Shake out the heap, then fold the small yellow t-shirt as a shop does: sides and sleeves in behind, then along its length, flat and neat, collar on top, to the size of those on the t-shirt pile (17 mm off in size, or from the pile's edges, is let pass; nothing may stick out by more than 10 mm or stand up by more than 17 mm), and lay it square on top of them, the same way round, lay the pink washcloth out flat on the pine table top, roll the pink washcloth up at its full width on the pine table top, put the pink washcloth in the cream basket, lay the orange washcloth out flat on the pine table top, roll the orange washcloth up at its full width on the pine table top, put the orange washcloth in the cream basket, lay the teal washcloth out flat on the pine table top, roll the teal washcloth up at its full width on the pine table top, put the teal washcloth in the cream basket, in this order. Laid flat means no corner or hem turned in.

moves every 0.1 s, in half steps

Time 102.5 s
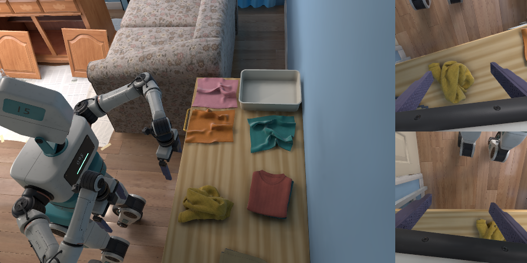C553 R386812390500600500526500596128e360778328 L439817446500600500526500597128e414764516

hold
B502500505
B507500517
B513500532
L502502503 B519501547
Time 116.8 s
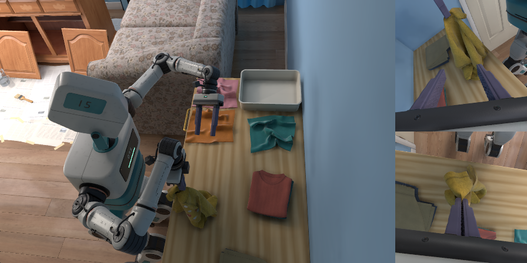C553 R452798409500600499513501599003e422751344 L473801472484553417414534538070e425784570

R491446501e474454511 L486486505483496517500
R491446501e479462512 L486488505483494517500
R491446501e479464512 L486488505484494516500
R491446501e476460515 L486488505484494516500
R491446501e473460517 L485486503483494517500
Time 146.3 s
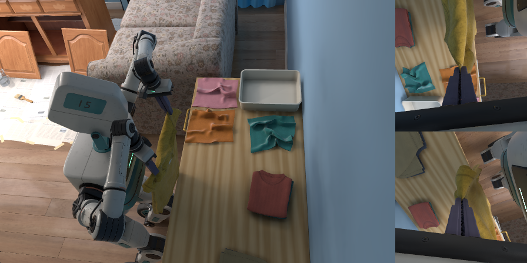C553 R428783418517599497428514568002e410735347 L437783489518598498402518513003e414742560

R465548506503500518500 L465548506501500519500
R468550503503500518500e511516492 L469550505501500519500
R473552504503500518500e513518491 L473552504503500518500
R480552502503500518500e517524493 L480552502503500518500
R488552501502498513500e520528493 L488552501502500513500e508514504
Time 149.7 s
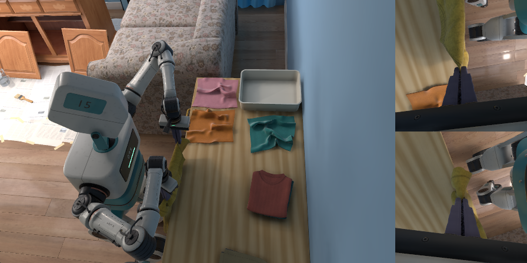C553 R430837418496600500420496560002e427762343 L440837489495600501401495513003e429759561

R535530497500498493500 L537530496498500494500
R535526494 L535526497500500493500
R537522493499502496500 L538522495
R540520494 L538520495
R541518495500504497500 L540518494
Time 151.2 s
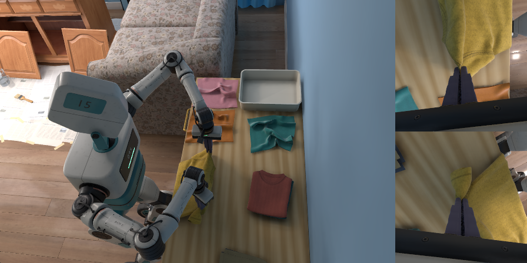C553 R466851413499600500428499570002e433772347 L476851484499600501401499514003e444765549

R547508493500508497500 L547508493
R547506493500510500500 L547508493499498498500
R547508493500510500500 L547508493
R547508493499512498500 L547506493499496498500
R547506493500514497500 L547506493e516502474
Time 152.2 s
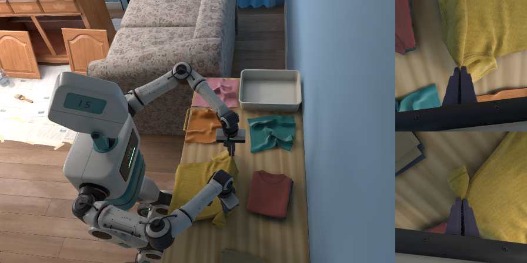C553 R492855409499600500445500584002e439778358 L502855480499600500400499508003e453770534

R545504495500512497500 L545504495502496499500
R541502495500510497500 L538504495502496499500
R531502495500508500500 L531502495
R520502498500506500500 L522502497499498498500
R510500497
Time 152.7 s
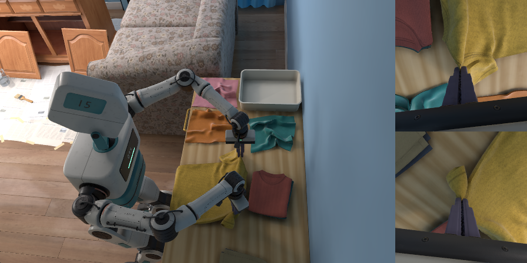C553 R502856408499600500452499588002e442780364 L511856479499600500400499505003e456773527

hold
hold
R500500500
hold
hold
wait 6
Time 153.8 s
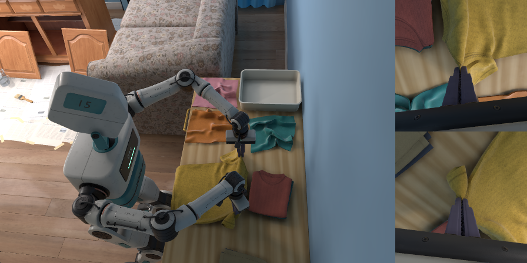C553 R502856408500600500453500588002e442780364 L512856479500600500400500505003e456773527

R500504500 L501504502
R500510500 L501508502500498500500
R500516500 L500514500500496500500
R500518500 L500520500500496500500
R501522502 L500522500500496500500
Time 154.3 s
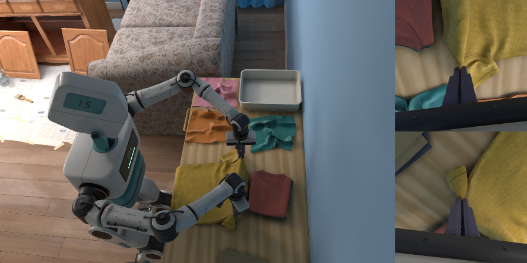C553 R502860408500600500453500588002e442781364 L512860479500600500400500503003e457774527

R501524502 L500524500500496500500
R500526500 L500524500500496500500
R500524500 L500524500500496500500
R500526500 L500524500500494500500
R502526499499500498500 L501524502
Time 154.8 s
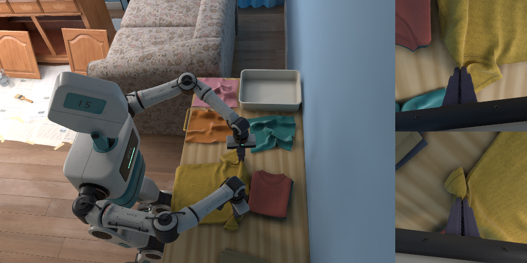C553 R502867408500600500453500588002e442785365 L512866479500600500400500498003e457778526

R500522500 L501522502500496500500
R498520501 L500520500500496500500
R500516500 L500516500
R502512499 L500512500500498500500
hold
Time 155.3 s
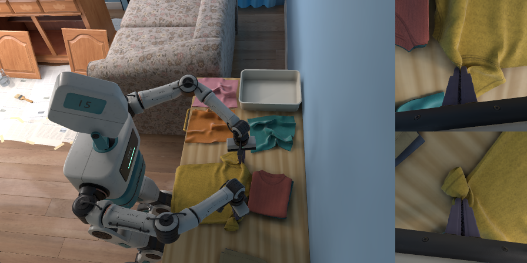C553 R502871408500600500452500588002e442788365 L512871479500600500400500496003e458780526

hold
hold
hold
R500500500500500500524 L500500500500500500523
hold
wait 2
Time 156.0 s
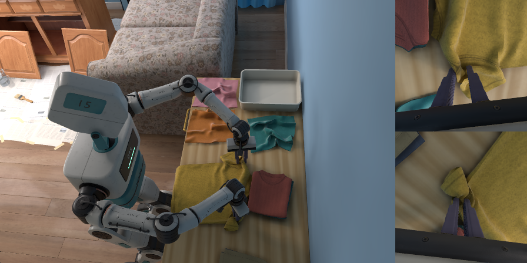C553 R502871408500600500452500588021e442788365 L512871479500600500400500496026e458780526

hold
R500500500500500500497
R500500500500500500490
R500500500500500500490
hold
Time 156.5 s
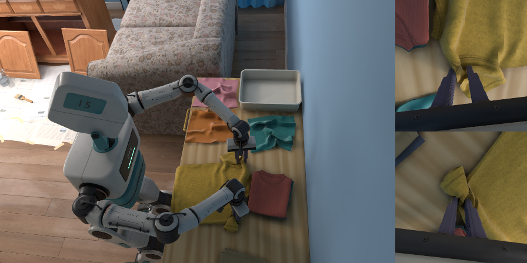C553 R502871408500600500452500588016e442788365 L512871479500600500400500496026e458780526

R500500500500500500510
hold
hold
hold
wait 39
R500490500e500488503 L501490502e501500502
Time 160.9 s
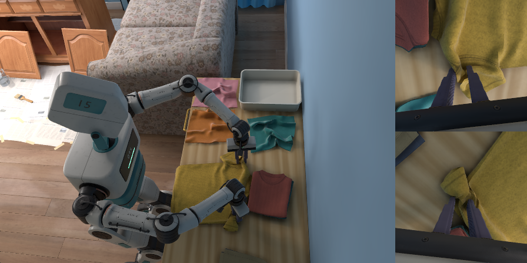C553 R502871408500600500452500588026e442788365 L512871479500600500400500496026e458780526

R500480500 L501478502e497484502
R501466502 L501468502e496474501
R502460499 L502458499
R504454499 L502454499
R500456500 L502456499
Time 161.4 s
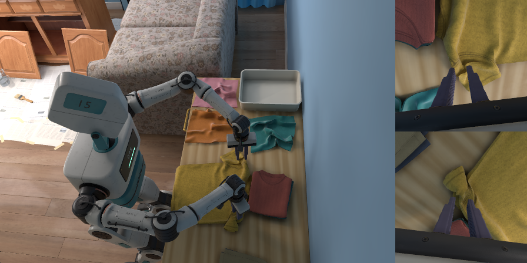C553 R503862408501600500452501588026e442782365 L512862479500600500400500496026e457775526

R501464502 L502464499
R502476499 L502474499
R502488499
hold
L500500500
R500500500
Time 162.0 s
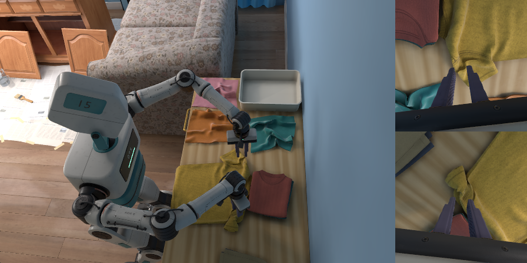C553 R503856408500600500452500588026e442780365 L512856479500600500400500496026e457773526

R498498501500502500540 L500498500500500500540
R492490503500504500540 L497492502500504500540
R483480507500506500540 L491484504500512500540
R472468513500510500540 L484474509500520500540
R463460517500512500540 L480466510500526500540
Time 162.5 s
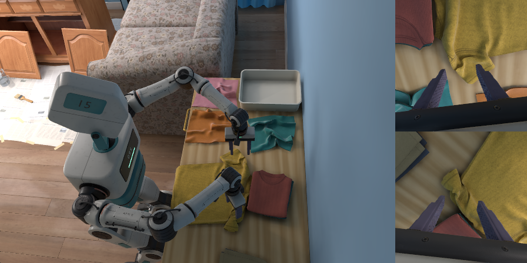C553 R498851410501600500458501591083e441777363 L510852481500600500400500507076e455771529

R457452519501514502540 L477458512500530500540
R452446519501518502535 L475456513500532500540
R450444519498518501500e486460488 L473456514500532500523
R451444520500516503500e484458492 L473454514500534500500
R451446520501516502500 L475454513501534502500
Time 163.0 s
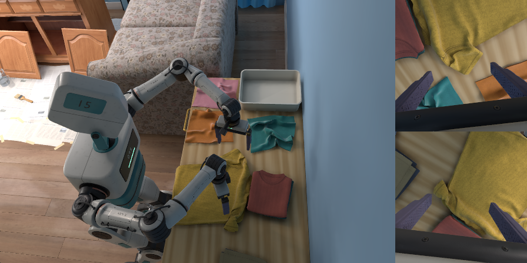C553 R485836415500600500473501596128e437766359 L503839484501600500407501538128e451765537

R451446520501518502500 L475456513500534503500
R451444520501518502500 L474454511498534501500
R449444522500518503500 L472454513500532500500e479478522
R450444523500516503500 L473456514501532502500e482478516
R451446520500516500500 L475456513501534502500
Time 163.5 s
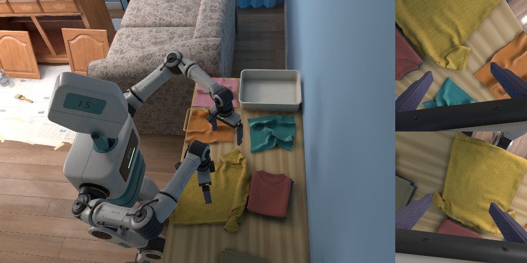C553 R473822421500600500488500599128e433757358 L497828487500600500422500562128e445760543

R451446520500518500500 L475454513500534500500
R451444520501518502500 L474452511500534500500
R452444522501516502500 L473456514501532502500
R452446519500516503500e481460511 L475456513501532502500
R454450518500516503500 L477460512500530500500
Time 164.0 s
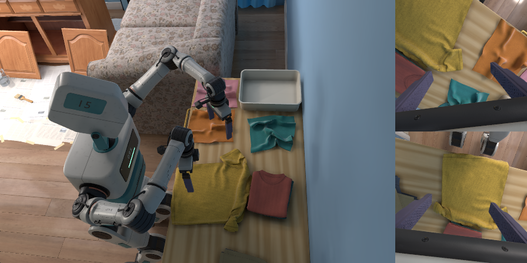C553 R459805427500600500506500600128e428747359 L489814491500600500448500586128e441757548

R460456519500514500500 L478462511500528500500
R470466514500510500500 L483472507501522502500
R479476508501508502500 L489480505501514502500
R488488504 L495490503
L498498501500502500500
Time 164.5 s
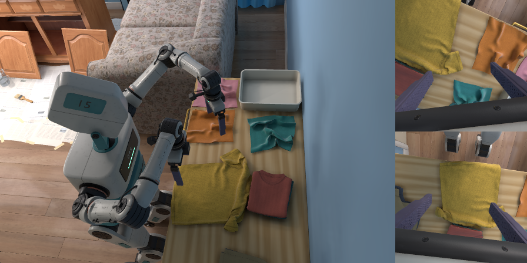C553 R452798430500600500514500599128e425742360 L486808493500600500461500592128e438756550

hold
hold
hold
R500508497500506500491 L493506497500496500460
R497518492500512500500 L487514495500490500460
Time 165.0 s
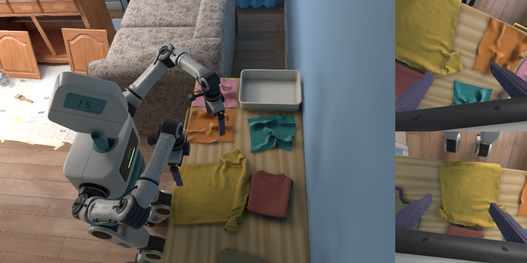C553 R452800429500600500517500599128e425742360 L485809493500600500460500592128e438756550

R493528487500518500500 L480522492500484500460
R492534486500524500500 L473530490500480500500
R491540484500530500491 L467534489498476501460
R490544480500532500500e491502477 L465536488498474501460e491502511
R490546480500532500491e489502478 L463538487500474500464
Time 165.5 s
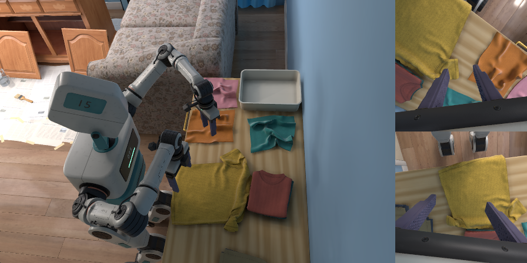C553 R450810425500600500541500591102e423743355 L477818490501600500441500581043e436757553

R490546480500532500500 L463538487500474500500
R490548480500532500491 L463538487498474501500
R489548478500532500500 L463540487500474503500
R489546478500532500491 L463540487501472502500
R490546480500534500500 L463538487500472500500
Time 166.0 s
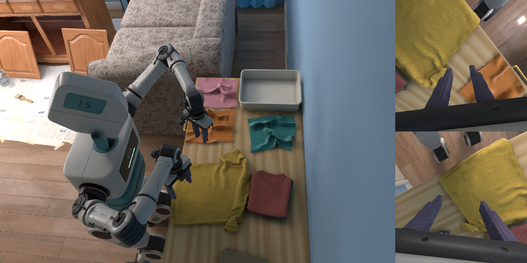C553 R447823419500600500568500574083e422746349 L466829486500600501422500563038e436759554

R490546483500534500491 L465538488498474501500
R489546481500532500500e493504487 L465538488498474501500
R490546480500532500491e493504487 L463538487500474500500e502498496
R490546480500532500500e496506488 L463538487500474500500
R490546480500532500491 L465538486500474500500
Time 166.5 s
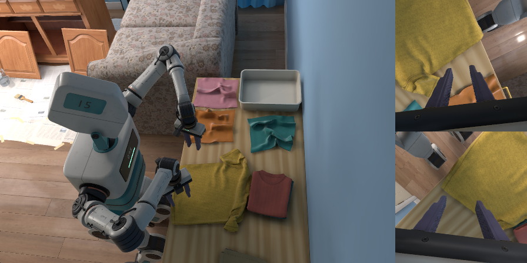C553 R444836413500600500587500549057e420748346 L456840483500600500409500542038e437760554

R490546480500532500500 L463538487500474500500
R490546480500532500491 L463538487498474501500
R489546481500534500500 L463538487498472501500
R490546480500534500491 L465538488500472500500
R490546480500532500500 L463538487500474500500
